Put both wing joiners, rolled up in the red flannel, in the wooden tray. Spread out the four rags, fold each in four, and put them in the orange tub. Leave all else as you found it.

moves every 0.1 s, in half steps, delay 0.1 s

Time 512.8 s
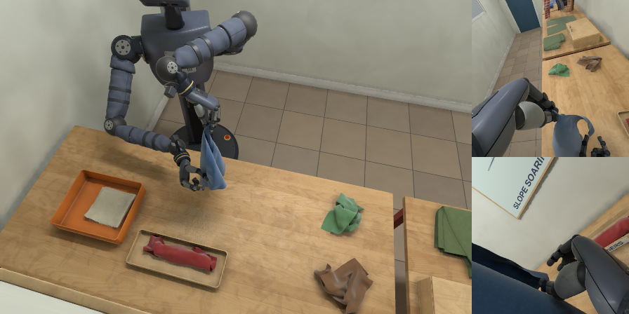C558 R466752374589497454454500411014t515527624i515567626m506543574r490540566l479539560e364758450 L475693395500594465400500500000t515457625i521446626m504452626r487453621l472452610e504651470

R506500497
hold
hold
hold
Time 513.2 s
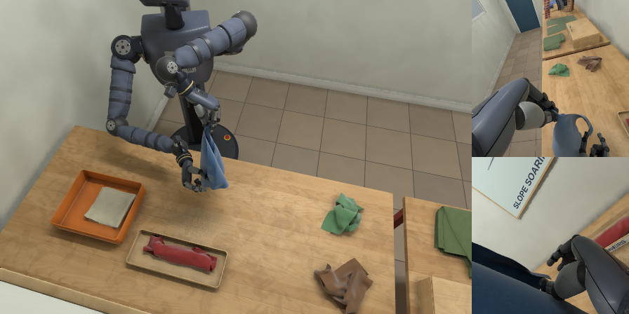C558 R468752374589497454454500411014t515527624i515567626m506543574r490540566l479539560e366758449 L475693395500594465400500500000t515457625i521446626m504452626r487453621l472452610e504651470

hold
hold
hold
R502500502t500505500i500494500
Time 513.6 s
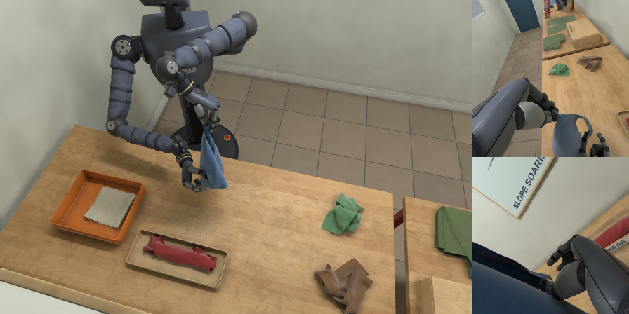C558 R468752374589497454454500411014t515527624i515567626m506543574r490540566l479539560e366758449 L475693395500594465400500500000t515457625i521446626m504452626r487453621l472452610e504651470

R504498502
R506498503i500494500
R506498503t500504500i501494500
R506498503i501494500
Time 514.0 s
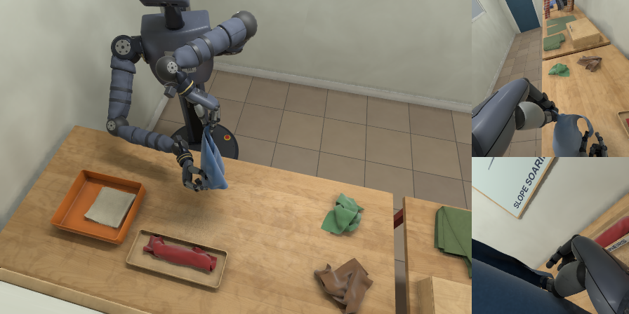C558 R469752374589497454454500411006t515531624i515562626m506543574r490540566l479539560e366758449 L475693395500594465400500500000t515457625i521446626m504452626r487453621l472452610e504651470

R504498502t500504500i501494500
R504498502t500504500i501494500
R506498503t500504500i501494499
R506496503t500504500i501493498
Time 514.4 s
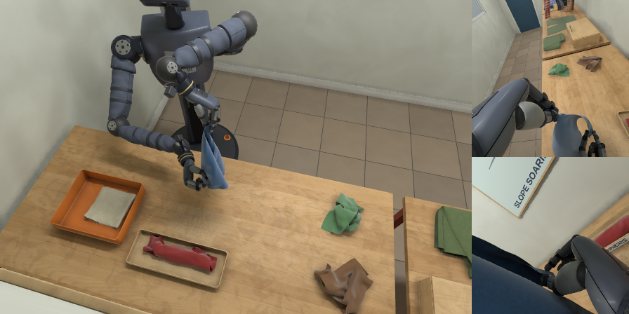C558 R470752374589497454454500411000t515535624i517555626m506543574r490540566l479539560e367758449 L475693395500594465400500500000t515457625i521446626m504452626r487453621l472452610e504651470

R506496503t499504500i500494498
Rt499505500i500496499
Rt500507500
Rt500508499i501495498
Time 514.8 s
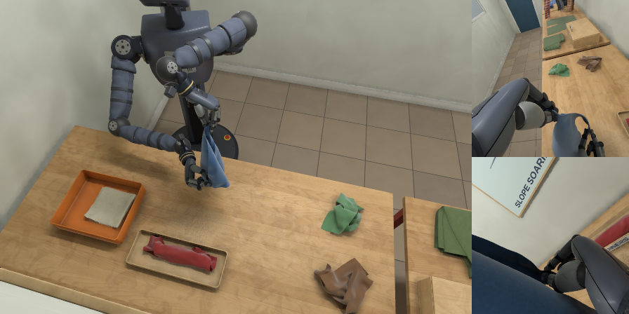C558 R471751375589497454454500411000t515537625i516552626m506543574r490540566l479539560e368758449 L475693395500594465400500500000t515457625i521446626m504452626r487453621l472452610e504651470

Ri500497499
Rt501508497i501492498m500500499l500500499
Rt501512496i502487496m500500497r500500497l500500497
Rt502515494i503484494l501500497
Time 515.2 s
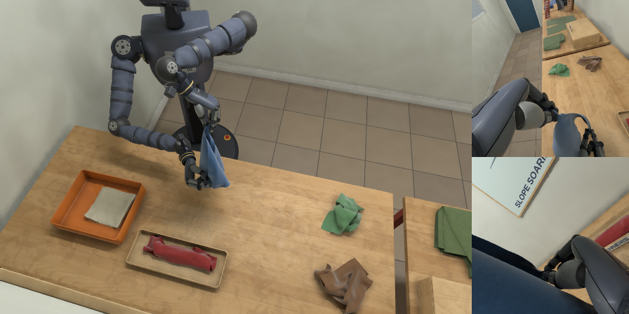C558 R471751375589497454454500411000t514539626i516554626m506543574r490540566l479539560e368758449 L475693395500594465400500500000t515457625i521446626m504452626r487453621l472452610e504651470

Rm500500497r500500497
Rm500500497r500500497l501501498
Rm500500497l500500498
Rm500500497r500500497l500500498
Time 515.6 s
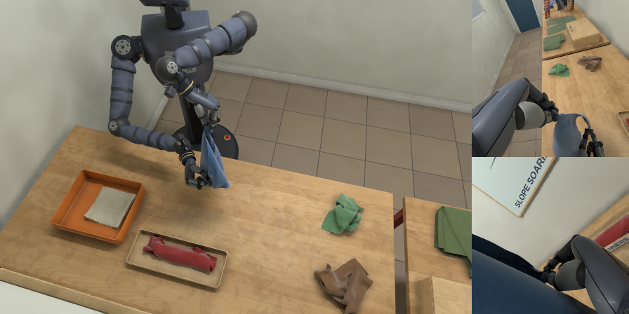C558 R471751375589497454454500411000t515539625i517552626m506544570r490540562l479539556e368758449 L475693395500594465400500500000t515457625i521446626m504452626r487453621l472452610e504651470

R500500500m500500497r500500497l500500498
Rm500500497l500501498
Rm500500497r500501498l500501498
Rm500500497r500501498l500501498
Rm500501498
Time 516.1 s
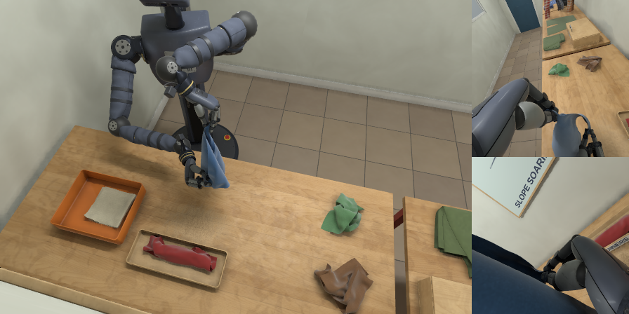C558 R471751375589497454454500411000t515538625i517552626m506544565r490540558l479540553e368758449 L475693395500594465400500500000t515457625i521446626m504452626r487453621l472452610e504651470

Rr499501499l500501499
Rm500501499l500501499
Rr499501499
R498500500r500502499
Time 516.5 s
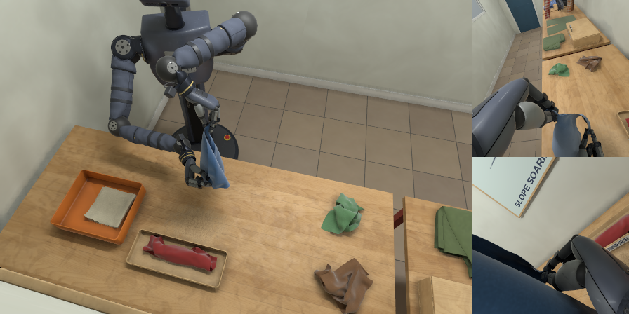C558 R471751375589497454454500411000t515539625i517552626m506545563r490541557l478542551e368758449 L475693395500594465400500500000t515457625i521446626m504452626r487453621l472452610e504651470

R494498501500494500500 L502500502500504500500
R486498501500488500500 L503500506500510500500
R480496504500482500500 L503498508500514500500
R476496504500478500500 L503498508500516500500e519490514
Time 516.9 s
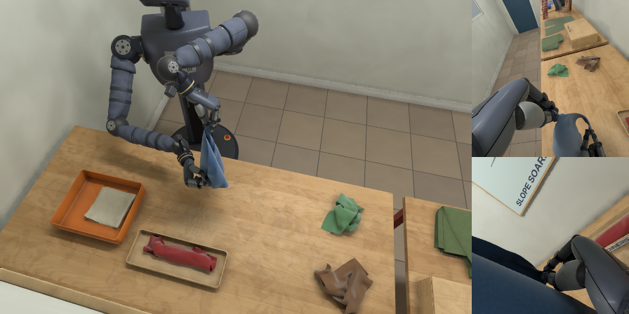C558 R470751375590497457457500409000t515539625i517552626m506545563r490543556l478542551e365757449 L475693395499594466400500504000t515457625i521446626m504452626r487453621l472452610e506651470

R472496504500476500500 L503498510502516500500
R470496505500476500500 L505500510502518500500
R472496502500476500500 L505500510500518500500
R474496502498474500500 L507500509500518500500
